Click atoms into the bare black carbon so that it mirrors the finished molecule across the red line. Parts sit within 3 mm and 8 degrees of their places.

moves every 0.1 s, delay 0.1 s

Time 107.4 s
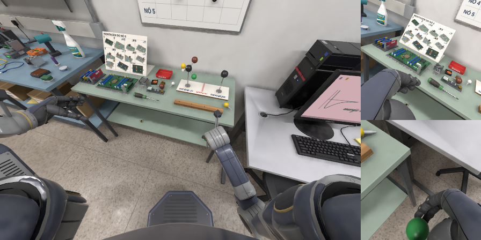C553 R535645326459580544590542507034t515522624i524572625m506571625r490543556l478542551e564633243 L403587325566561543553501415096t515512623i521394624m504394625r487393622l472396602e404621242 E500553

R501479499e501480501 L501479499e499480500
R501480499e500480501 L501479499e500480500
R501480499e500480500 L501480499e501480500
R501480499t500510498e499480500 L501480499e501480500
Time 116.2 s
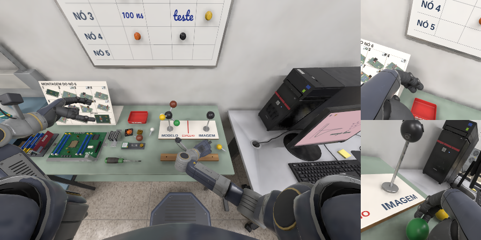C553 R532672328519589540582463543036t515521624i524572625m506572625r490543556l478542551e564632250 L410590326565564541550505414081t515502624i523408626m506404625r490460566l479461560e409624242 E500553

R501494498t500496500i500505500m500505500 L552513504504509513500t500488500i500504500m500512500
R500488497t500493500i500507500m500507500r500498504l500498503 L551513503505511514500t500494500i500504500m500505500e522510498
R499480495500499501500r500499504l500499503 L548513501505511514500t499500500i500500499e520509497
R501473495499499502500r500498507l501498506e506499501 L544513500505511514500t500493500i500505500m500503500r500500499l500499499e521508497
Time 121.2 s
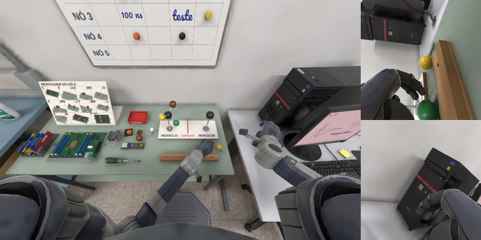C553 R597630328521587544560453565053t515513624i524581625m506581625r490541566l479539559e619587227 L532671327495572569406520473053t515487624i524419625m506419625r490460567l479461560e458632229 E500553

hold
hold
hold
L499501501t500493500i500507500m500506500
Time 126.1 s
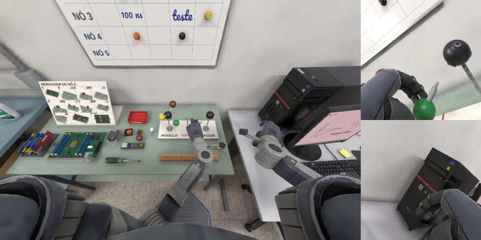C553 R597630328521587544560453565053t515513624i524581625m506581625r490541566l479539559e619587227 L520651348493575566526565429033t515478624i524429625m506430625r490458556l478458551e480626235 E500553

L512492506500494499500e528481509
L506494503500498499500
L501497500
hold
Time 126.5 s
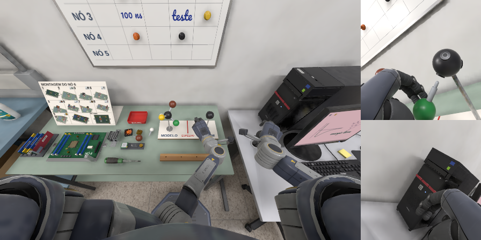C553 R597630328521587544560453565053t515513624i524581625m506581625r490541566l479539559e618587227 L525650351487575565535565432033t515478624i524429625m506430625r490458556l478458551e492618238 E500553

hold
L501499499
L503497500
L503496501
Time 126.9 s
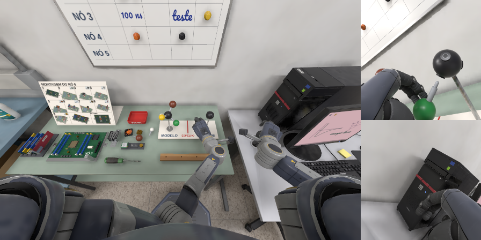C553 R597630328521587544560453565053t515513624i524581625m506581625r490541566l479539559e619587227 L526650351487575565535565432033t515478624i524429625m506430625r490458556l478458551e492618239 E500553

L503497501
L502497501
L501497501
L501497500
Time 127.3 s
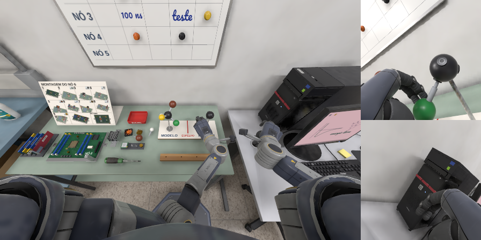C553 R597630328521587544560453565053t515513624i524581625m506581625r490541566l479539559e619587227 L527649352487575565535565432033t515478624i524429625m506430625r490458556l478458551e494616240 E500553

L501497499500500500500
hold
hold
hold
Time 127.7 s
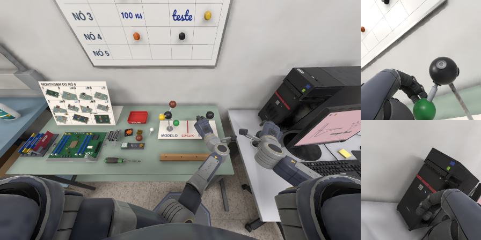C553 R597630328521587544560453565053t515513624i524581625m506581625r490541566l479539559e619587227 L528648352487575565536565432033t515478624i524429625m506430625r490458556l478458551e494616240 E500553

L501498500
L503497501
L503496501
L503496501500500500500e507494501
L502497501e508493500
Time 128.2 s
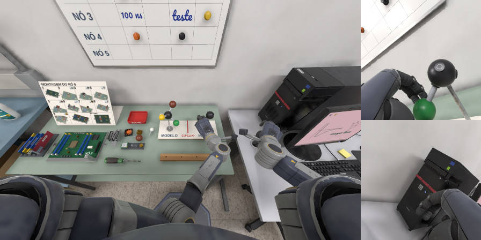C553 R597630328521587544560453565053t515513624i524581625m506581625r490541566l479539559e619587227 L529648353487575565536565432033t515478624i524429625m506430625r490458556l478458551e495615241 E500553

L502497500e506495500
hold
hold
L500499499
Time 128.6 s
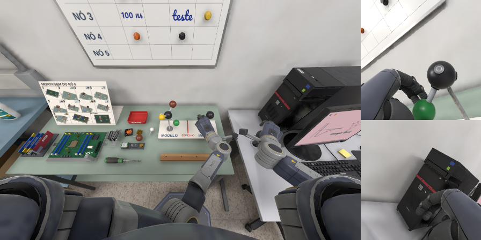C553 R597630328521587544560453565053t515513624i524581625m506581625r490541566l479539559e619587227 L530647353486575564536564432033t514479624i524430625m506430625r490458556l478458551e498613241 E500553

L499500498
L497501497
L496502497
L496502497
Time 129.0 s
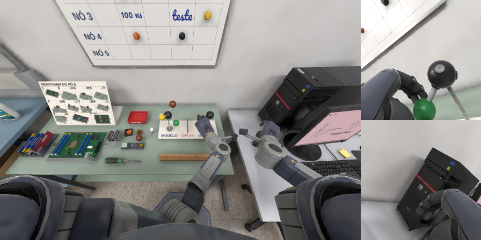C553 R597630328521587544560453565053t515513624i524581625m506581625r490541566l479539559e619587227 L529647353487575565535565432033t515478624i524429625m506430625r490458556l478458551e497614240 E500553

hold
hold
R505497499500498499500e506484500 L498501498t500490498i499507499m500506498
R513495499500496497500e510470499 L499500499t500496500i500502500m500502500
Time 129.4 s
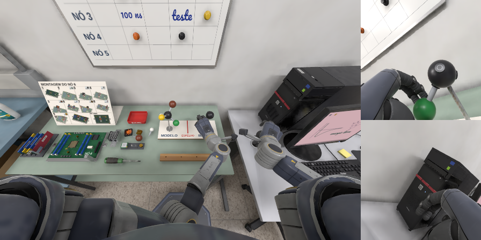C553 R597630328521587544559453565053t515513624i524581625m506581625r490541566l479539559e619587227 L529647352487575565535565432033t516477624i524429625m506429625r490458556l478458551e496614240 E500553

R521494500500492495500e508465490 L499499499t500501500i500499500m500499500
R526493500500488493500e504465481 L499499498t500502500i500498500m500498500
R528492499499486492500 L498497495t500503500i500497500m500497500
R527492499499486492500 L497493491t500504500i500496500m500496500
